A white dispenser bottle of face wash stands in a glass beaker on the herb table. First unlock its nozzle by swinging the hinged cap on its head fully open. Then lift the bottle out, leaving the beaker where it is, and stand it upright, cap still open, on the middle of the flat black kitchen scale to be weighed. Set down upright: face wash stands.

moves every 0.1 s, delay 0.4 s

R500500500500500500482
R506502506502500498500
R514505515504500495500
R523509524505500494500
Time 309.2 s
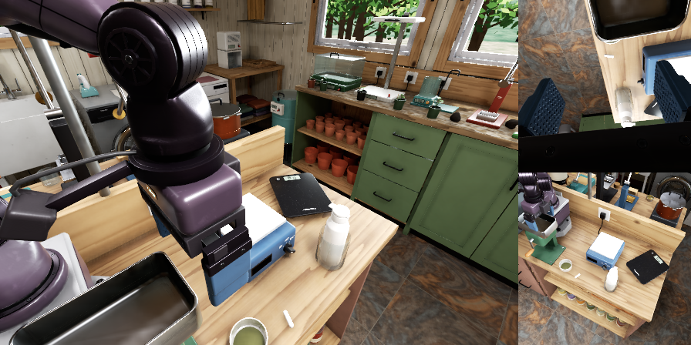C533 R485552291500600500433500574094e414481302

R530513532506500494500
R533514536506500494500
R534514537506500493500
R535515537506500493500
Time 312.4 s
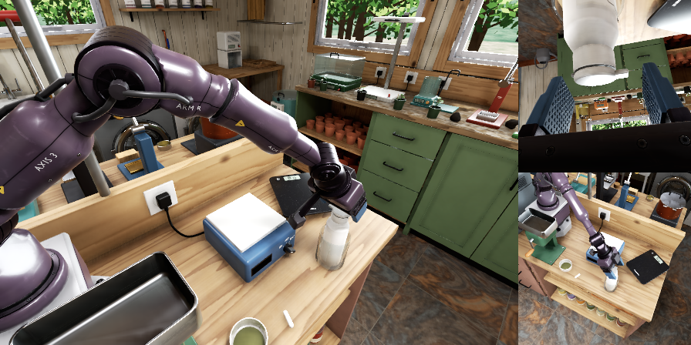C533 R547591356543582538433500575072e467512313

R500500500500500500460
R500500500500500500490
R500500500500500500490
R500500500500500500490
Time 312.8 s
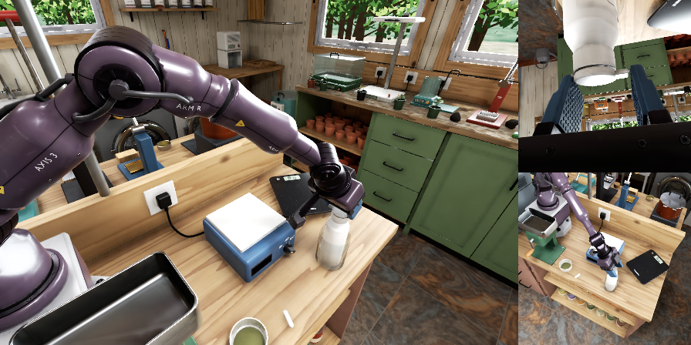C533 R547591356543582538433500575047e467512313

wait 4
R500501500
R500502500
R500502500502500502500
R500502500505500504500
R500501500508500507500
R500500500511500509500
R501499500513500511500
R501498499514500512500
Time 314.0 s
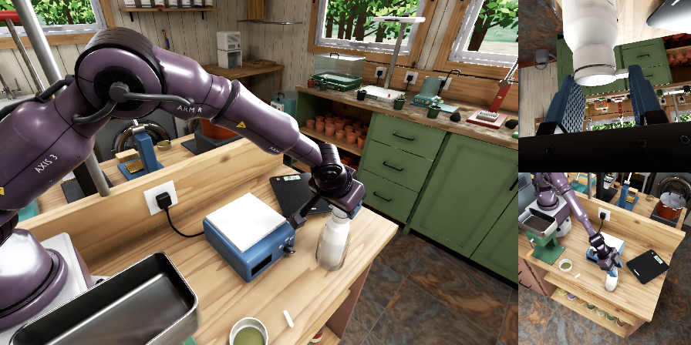C533 R548591355542582539433498575047e468512313

R501498499515500513500
R502497498515500513500
R502497498514500512500
R501497498512500510513
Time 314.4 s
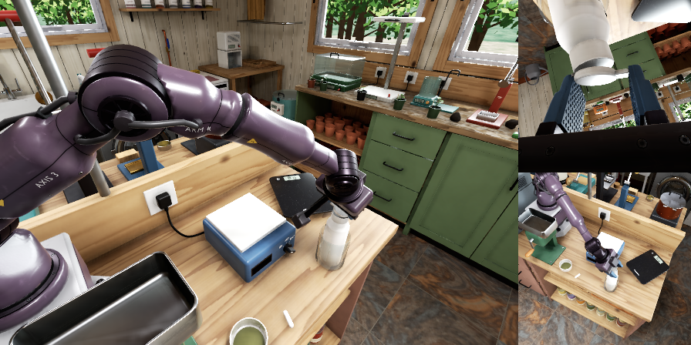C533 R548590355530580552435477573047e470515307

R501498499507500506500
hold
R500500500
R500501500499500499500
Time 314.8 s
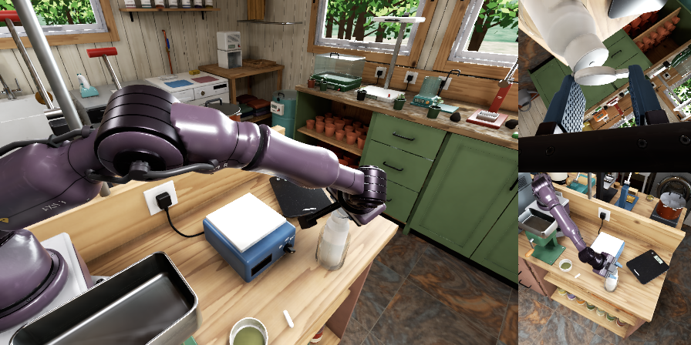C533 R549588354516572568442452565047e475523301

R501502500494500495500
R501503500489500490500
R504499496487500488500
R507493493487500488500
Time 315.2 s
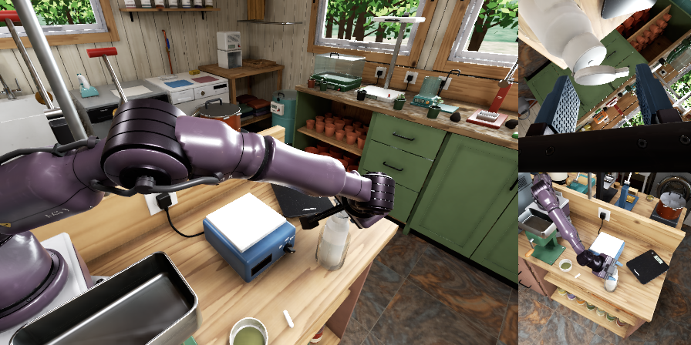C533 R549588354514570570443447563060e476525300

R508488491486500488500
R509486490486500488500
R510487488487501488500
R511490487488501489500
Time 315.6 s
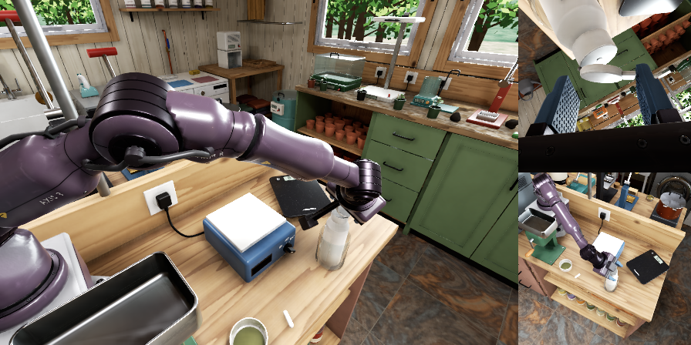C533 R550588353525577558437467570060e474521302

R511494488492500493500
R511499488
R510503488
R508504490
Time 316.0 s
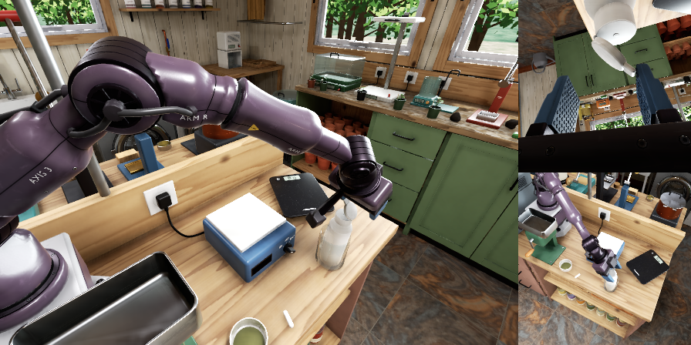C533 R554583348540582542434494575060e469514307

R506506493
R505505494
R503503497
hold
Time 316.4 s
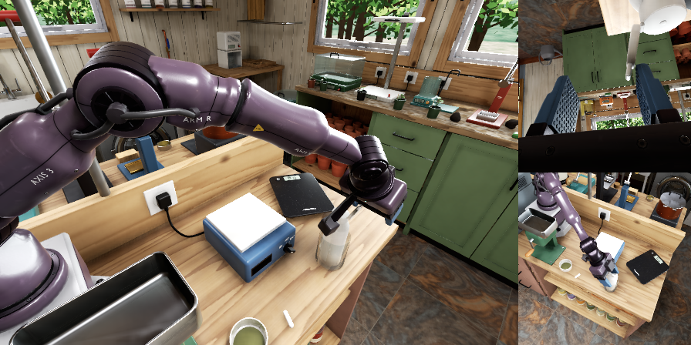C533 R559582343543582538434500575060e470515308

hold
R493498503501502499534
R484496507503504497500
R477501513504505495500
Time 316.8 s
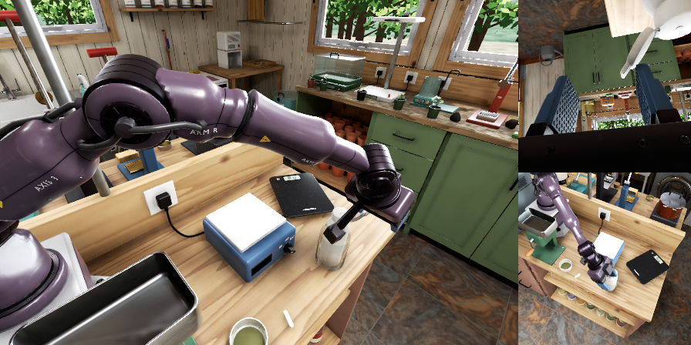C533 R561584341543582538434500575060e472517306

R474510516504507494500
R478521514505508493500
R485530510505507493500
R493535508504507494500
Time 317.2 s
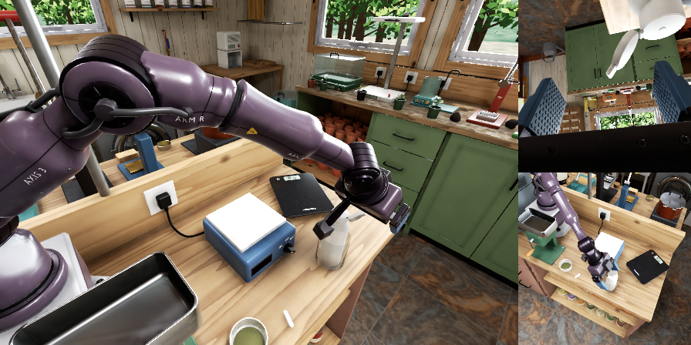C533 R556583343547579539437500577094e469513306

R498533508504506494500
R500527509503504495500
R500520509502502497484
R499513506501501499500
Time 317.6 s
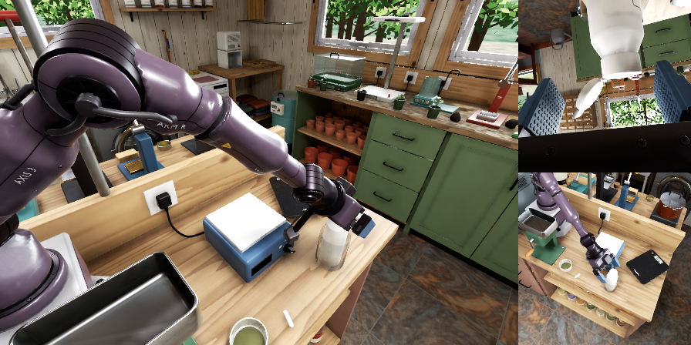C533 R548594349559571538446500584094e467510303

R499508503
hold
hold
R500500500500500500460
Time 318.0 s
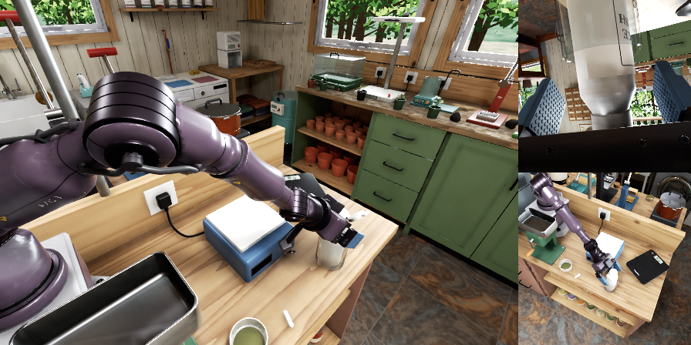C533 R547605353566565537451500587081e473520300

R500500500500500500460
R500500500500500500460
R500500500500500500490
R500500500500500500490
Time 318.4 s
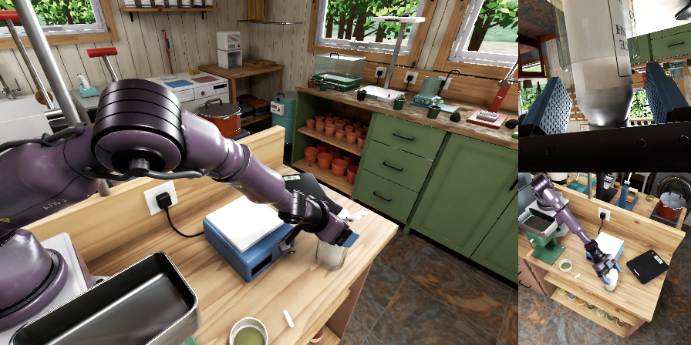C533 R547606353566565537451500587067e474522301

R500500500500500500490
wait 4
R500491500
R500479500
R501466500
R500458500
R500453500
R500452503
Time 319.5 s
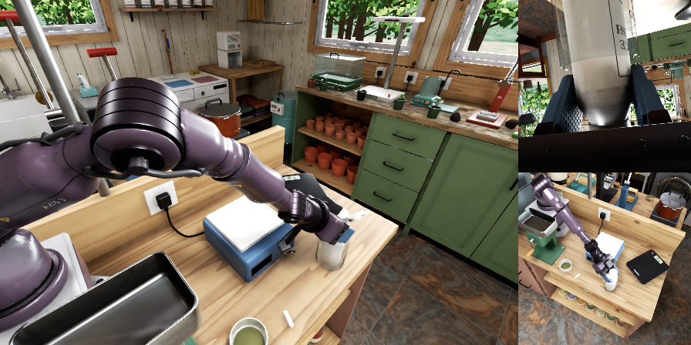C533 R547605353566566537451500587050e474521301

R498459516500499500500
R495469531500497500500
R493482542500496500500
R493493547500497499500
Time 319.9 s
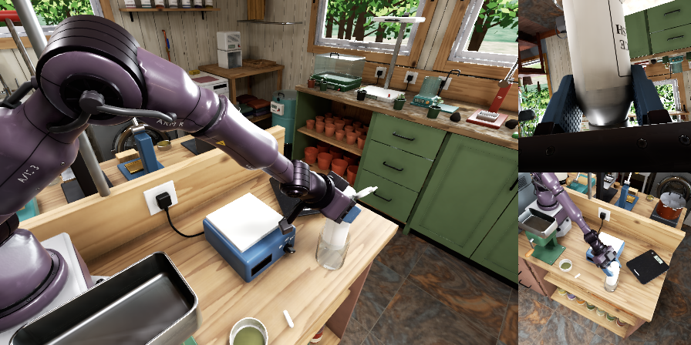C533 R547588353566566537451500587050e465508305

R492501550500497499500
R491505550500496500500
R491508549500496500500
R492511548500497500500
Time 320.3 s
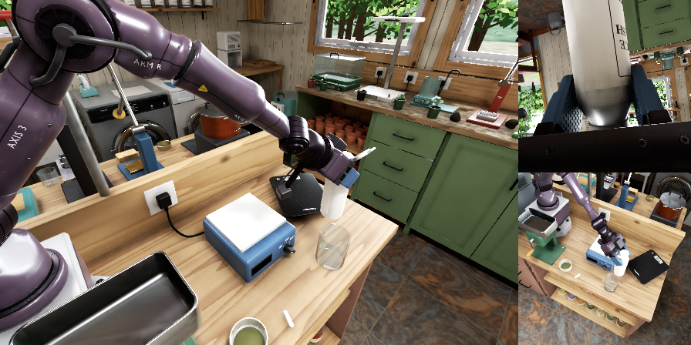C533 R545574365564566540447500585050e457502317

R492514547500497500500
R492518545500496499500
R493523540500496499500
R494526533500497500500
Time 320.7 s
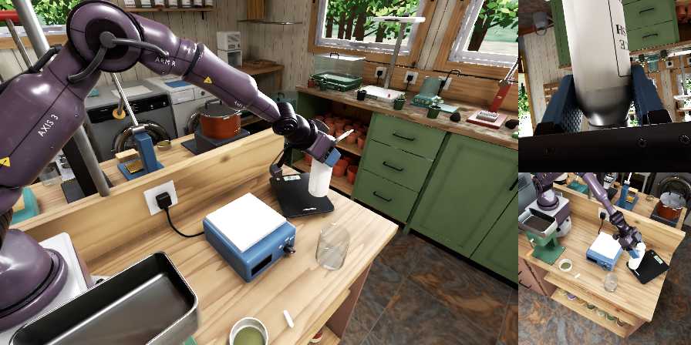C533 R541576387562566543443500582050e455506333

R496526521501497500500
R498522510501497500500
R500512503500498500500
hold
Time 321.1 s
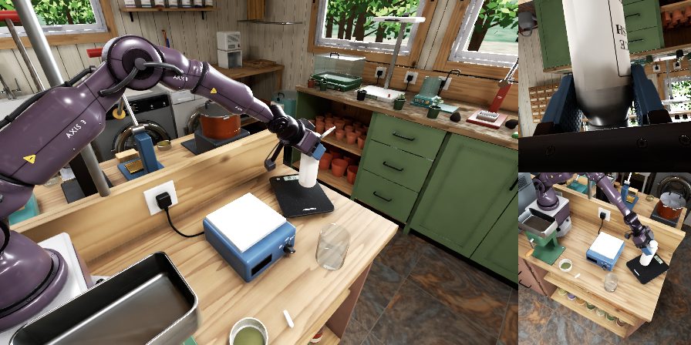C533 R538585407560566546439501579050e454517347

hold
hold
R500510500
R500519500
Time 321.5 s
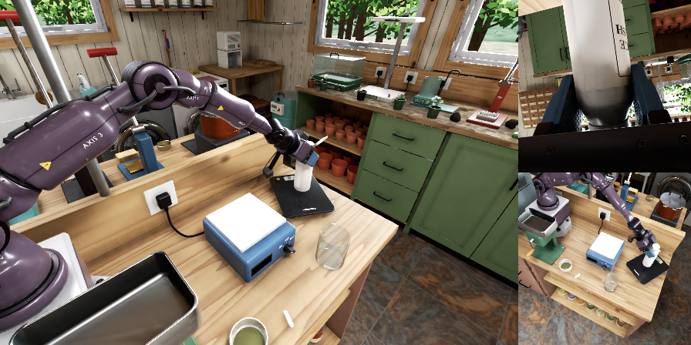C533 R536594414558566549436500576050e457524350

R500519499
R500512499
R500508500
R500505500
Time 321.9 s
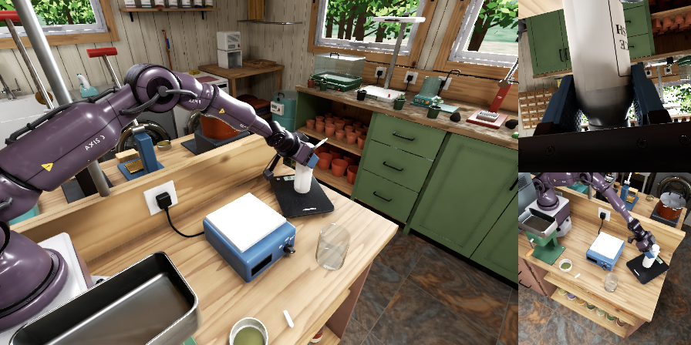C533 R536597414557566549435500576050e457525350

R500503500
hold
hold
R500499500
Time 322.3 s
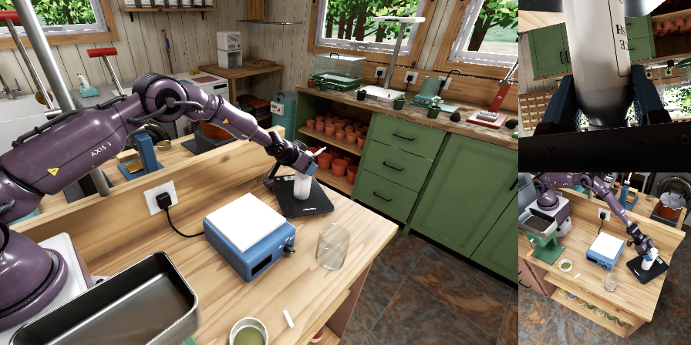C533 R537602414558566549435500576050e460529350

hold
hold
hold
R500500500500500500536
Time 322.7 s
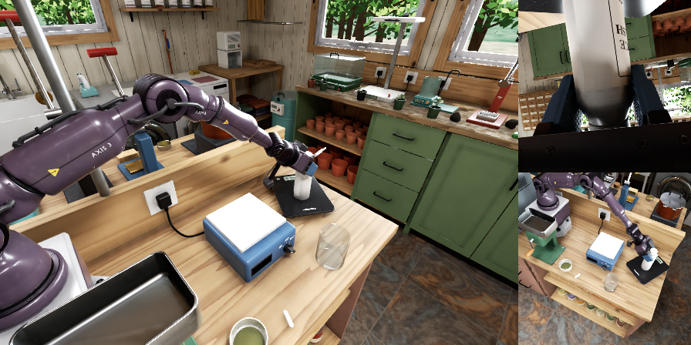C533 R537603414558565549435500576050e460529350

hold
hold
hold
hold
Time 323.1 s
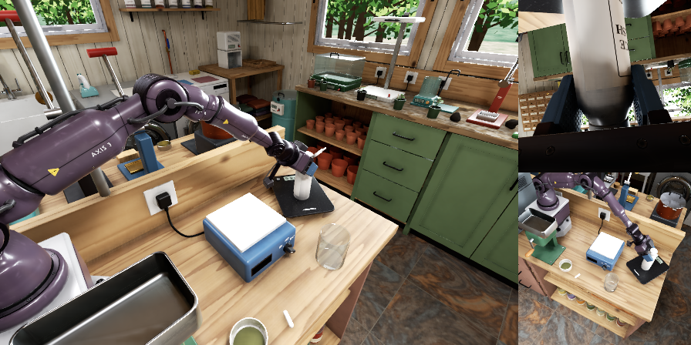C533 R537602414557566549435500576051e460529350

R494495495
R487488489
R481479484
R476473480
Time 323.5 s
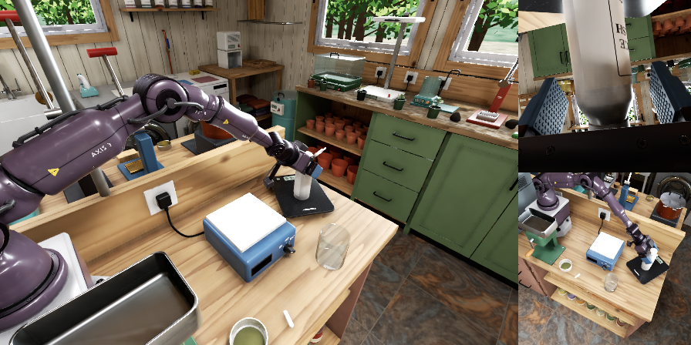C533 R537602414557566549435500576086e460529350

R474468478
R474465477
R477468481
R483474485
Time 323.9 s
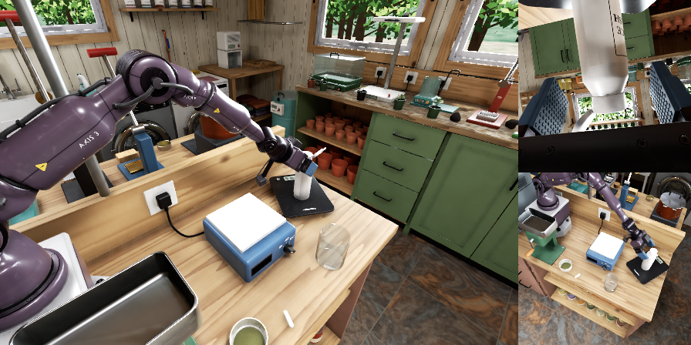C533 R530596408558566549435500576086e458520346

R491485492
R497495497
hold
hold
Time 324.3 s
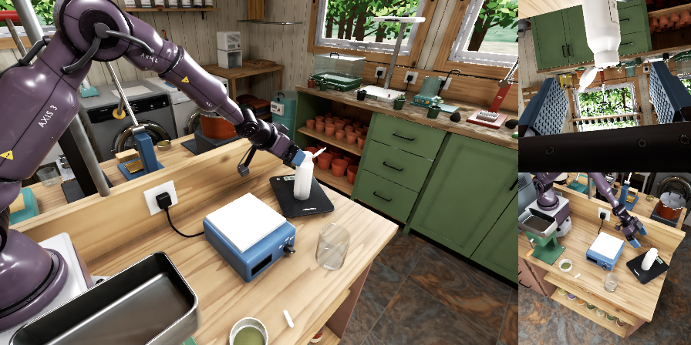C533 R519581399558565549435500576086e449503337

hold
hold
hold
hold
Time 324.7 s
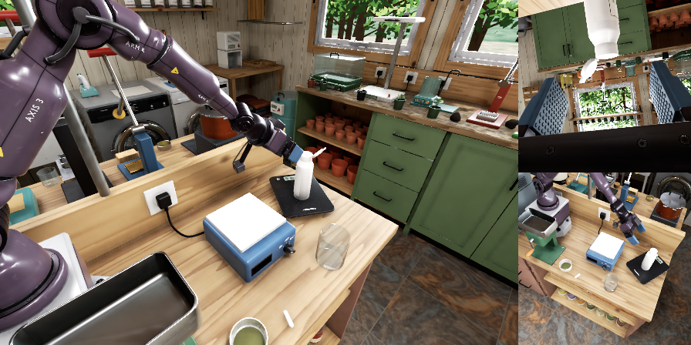C533 R518579398557566549435500576086e446500335

hold
hold
hold
hold
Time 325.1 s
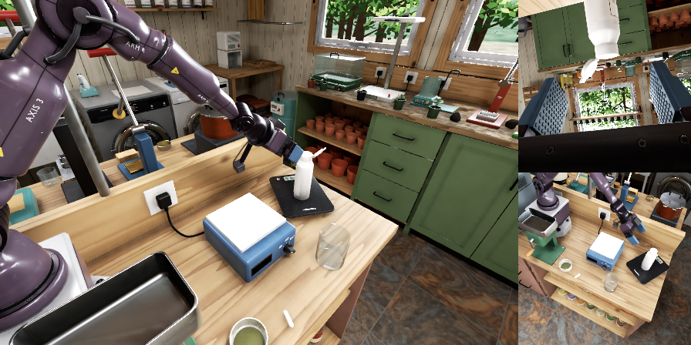C533 R518579398557566549435500576086e446500335

hold
hold
hold
hold
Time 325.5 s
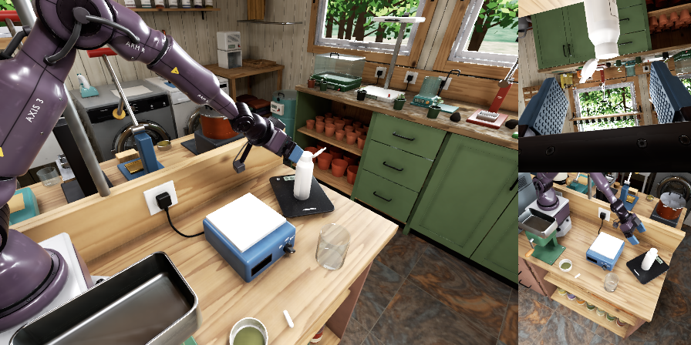C533 R518579398557566549435500576086e446500335

done
